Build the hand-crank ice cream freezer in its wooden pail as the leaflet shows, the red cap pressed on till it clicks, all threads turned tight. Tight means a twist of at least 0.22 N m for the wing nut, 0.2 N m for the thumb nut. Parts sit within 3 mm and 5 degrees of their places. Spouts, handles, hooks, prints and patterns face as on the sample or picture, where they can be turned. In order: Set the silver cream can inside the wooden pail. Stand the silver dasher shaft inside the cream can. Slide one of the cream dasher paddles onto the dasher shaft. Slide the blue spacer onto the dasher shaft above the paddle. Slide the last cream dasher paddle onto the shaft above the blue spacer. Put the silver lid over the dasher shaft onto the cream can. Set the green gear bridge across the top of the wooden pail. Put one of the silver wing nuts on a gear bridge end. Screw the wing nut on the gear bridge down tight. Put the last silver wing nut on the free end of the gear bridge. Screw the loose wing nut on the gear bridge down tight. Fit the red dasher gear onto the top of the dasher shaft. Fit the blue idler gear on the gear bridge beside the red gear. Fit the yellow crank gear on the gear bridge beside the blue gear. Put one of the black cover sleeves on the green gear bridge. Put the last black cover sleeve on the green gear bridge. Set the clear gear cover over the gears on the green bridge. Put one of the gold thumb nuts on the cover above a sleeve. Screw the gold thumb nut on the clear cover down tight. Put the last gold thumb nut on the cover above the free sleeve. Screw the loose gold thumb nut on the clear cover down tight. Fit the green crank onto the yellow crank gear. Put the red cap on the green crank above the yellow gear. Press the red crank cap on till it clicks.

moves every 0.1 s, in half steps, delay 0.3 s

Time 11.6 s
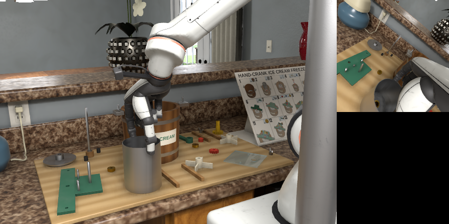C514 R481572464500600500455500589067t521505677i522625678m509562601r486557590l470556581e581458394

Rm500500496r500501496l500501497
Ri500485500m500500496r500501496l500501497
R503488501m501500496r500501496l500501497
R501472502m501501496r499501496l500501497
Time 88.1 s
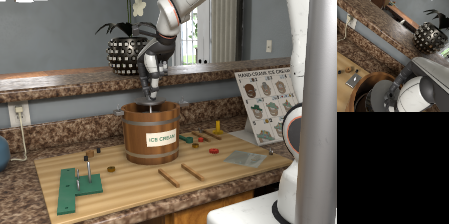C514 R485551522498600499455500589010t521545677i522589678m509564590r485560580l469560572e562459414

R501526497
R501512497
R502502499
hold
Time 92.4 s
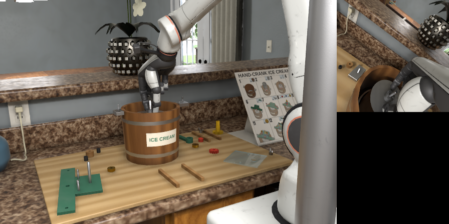C514 R485562522498600499455500589024t521535677i522598679m509562605r486557594l469555585e561460416

R502486499t500497500i500503500
R501470497t500491500i500509500
R501446497t500486500i500514500
R500432496500502500500t500483500i499516500
R494442485498510501500t500482500i499517500
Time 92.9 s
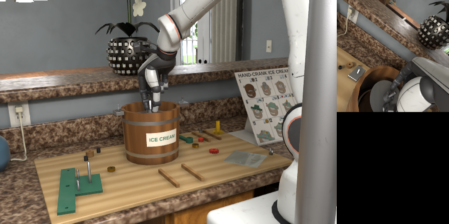C514 R485559523498600499455500589028t521532677i522601679m509562606r486557594l469555585e561460415

R487466471495520504500t500485500i500514500
R478488459494526507500
R475502452492530507500
R472508451492534507500
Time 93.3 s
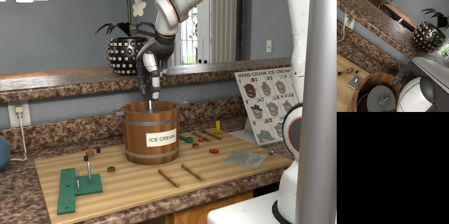C514 R483548519496600498463500593060t521511677i521622679m509562606r486557594l469555585e563459411

R472504451493534509500
R472504449493534509500
R469502448495534508500
R469502452495532510500
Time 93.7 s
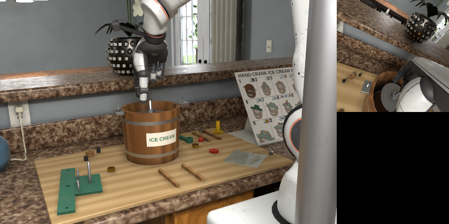C514 R476549509489599495487503599065t521507677i521625679m509562606r486557594l469555585e563458408

R467502453495534510500
R468502455497534510500
R468502455500534511500
R468506457502534510500
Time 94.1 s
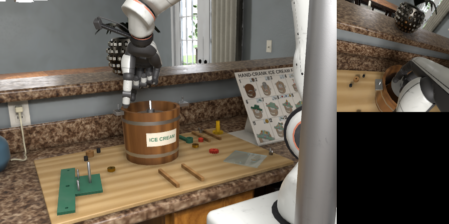C514 R467549497479598497516507598066t521507677i521626679m509562606r486557594l469555585e562458406

R468510457502534510500
R470518460504532509500
R472524461505532509500
R472532461505532509500
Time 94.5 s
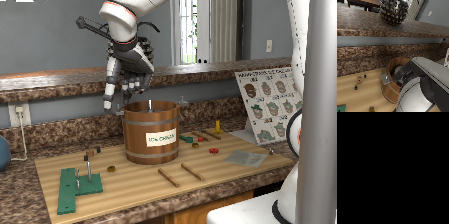C514 R460551489472596505538507592066t521507677i521626679m509562606r486557594l469555585e558459406

R472538461505532509500
R472544461505534509500
R473546463507534508500
R473550463508532505500
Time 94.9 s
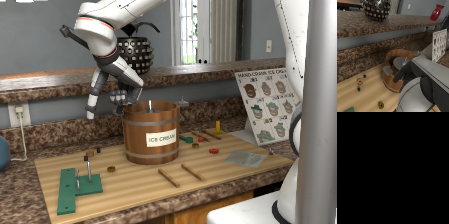C514 R454558481469593517560505580066t521507677i521626679m509562606r486557594l469555585e549461407

R472552461508532505500
R471554458510534505500
R472556460510532505500
R472556460510532503500
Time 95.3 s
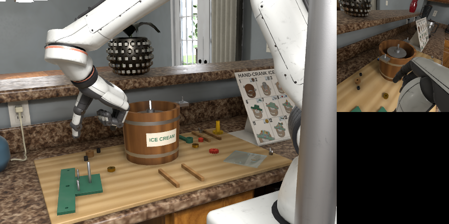C514 R447569473471590532578504562066t521507677i521626679m509562606r486557594l469555585e534467407

R472558461510532503500
R473558463510530503500
R479556467507526502500
R488544481504516500500
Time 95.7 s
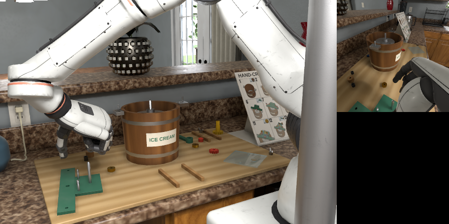C514 R440583464480585548593501537066t521507677i521626679m509562606r486557594l469555585e516479405

R495530493
R500512500
R503502501
R504498500498500501500
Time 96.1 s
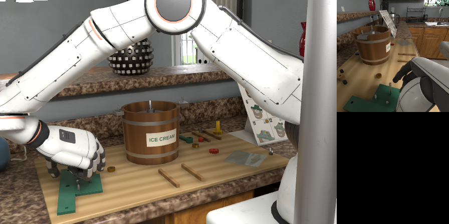C514 R437591461486583553596499527066t521507677i521626679m509562606r486557594l469555585e505489404

hold
hold
R503502501
R504506505
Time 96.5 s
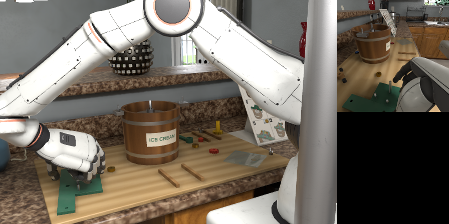C514 R437592461486584553596500527066t521507677i521626679m509562606r486557594l469555585e505489404

R505508507
R504508505
R503508503
R503508501
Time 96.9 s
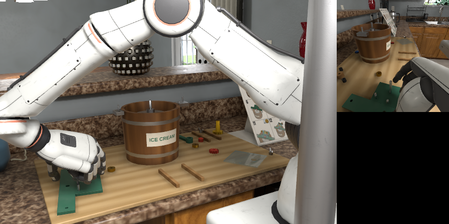C514 R438593462486584553596500527066t521507677i521626679m509562606r486557594l469555585e505489405

R503510501
R502510499
R502508499
R502508499
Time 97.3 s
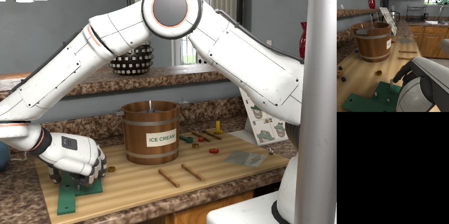C514 R438596462486584553596500527066t521507677i521626679m509562606r486557594l469555585e504490405

R503508501
R503510501
R504510499
R504510499t500499500i500502500
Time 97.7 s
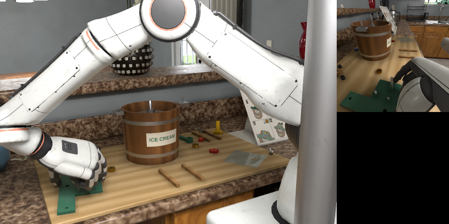C514 R438598462486584553596500527066t521507677i521626679m509562606r486557594l469555585e503492405

R502498499t500505500i500497500m500500498r500500499l501501499
R503496501t499511500i500491500m500499495r500500496l501501496
R503498501t499514500i500487500
Rt500511500i501488500m500500495r500500496l501501496
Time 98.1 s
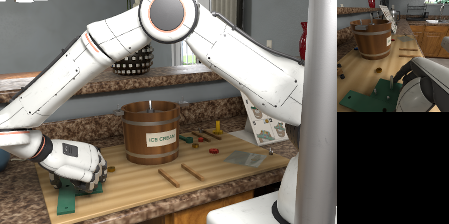C514 R438599462485584553596500527063t522509677i522625679m509562605r486557593l470556584e503492405

Rt500512499i500489499m500500495r500500496l501501496
Rr500500496
Rt500518499i500484499m500500496r500501496l500501497
R502500499t501528497i502473497m500500496r500501496l500501497
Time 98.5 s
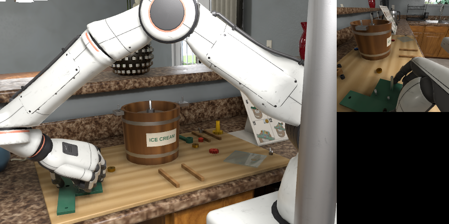C514 R438599462486584553596500527056t522513677i522620679m509562599r486557588l470557579e503492405

R502502499t501529497i502472497m500500496r500501496l500501497
Rm500500496r500501496l500501497
Rt501530496m500501497l500501497
Rm500501497r499502498
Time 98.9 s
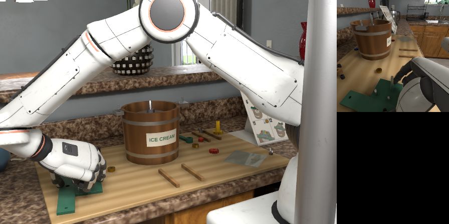C514 R438599462486584553596500527056t523514677i522620678m509561593r486558583l470558575e503492405

hold
Rm500502499r499502499
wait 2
R503496501
R504494500
R504490500
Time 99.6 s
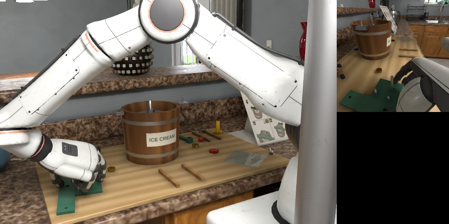C514 R438599462486584553596500527057t523514677i522620678m509564589r486561580l469559572e503492405

R502484499
R502482499
R502482499
R502480499
R502478499
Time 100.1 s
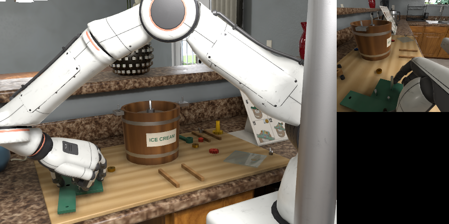C514 R438597462486584552596500527057t522514677i522620678m509564589r486561580l469559572e504491405

hold
hold
hold
hold
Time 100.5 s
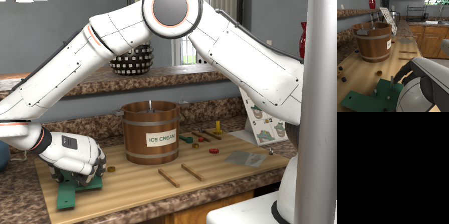C514 R438594462486584552596500527057t522514677i522620678m509564589r486561580l469559572e505490405

R504484500501498502500
R508470505501494502500
R517450517498486501500
R526434529500478500500
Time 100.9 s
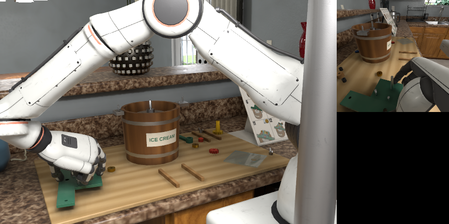C514 R438594462486584552596500527057t522514677i522620678m509564589r486561580l469559572e506489405

R532420539500472500500
R537412546500468500500
R538410550500466500500
R540412549502466499500
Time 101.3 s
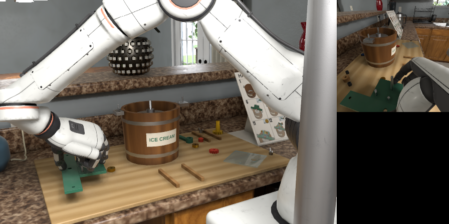C514 R442580468477584549590500543057t521514677i522620678m509564589r486561580l469559572e518477406

R538416550503466501500
R538424550503466501500
R538428550502466499500
R538434550502466499500
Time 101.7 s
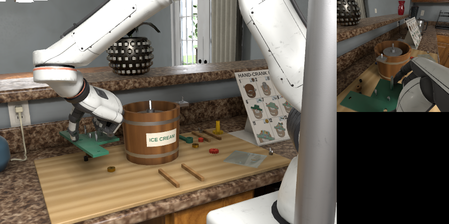C514 R448564478466584542578501563057t521514677i522620678m509564589r486561580l469559572e540464406

R537440552502466499500
R537448552500466500500
R537456552501466502500
R537462552503466501500
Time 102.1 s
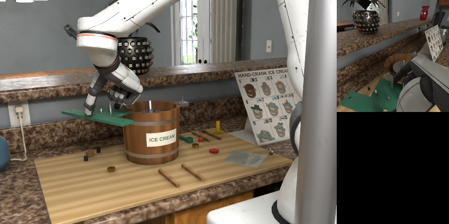C514 R455550488456584531558500582057t521514677i522620678m509564589r486561580l469559572e560459403

R536468550502466499500
R535474551500468500500
R531480546501472502500
R526486539501474502500
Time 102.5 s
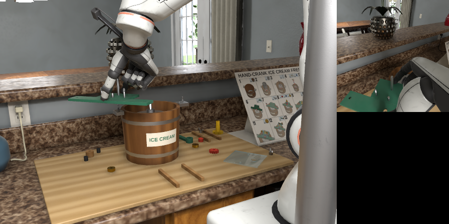C514 R462541499449584518533500594057t521514677i522620678m509564589r486561580l469559572e571457400

R524488536501476502500
R524492534501480502500
R520494531501482502500
R520496529503482501500
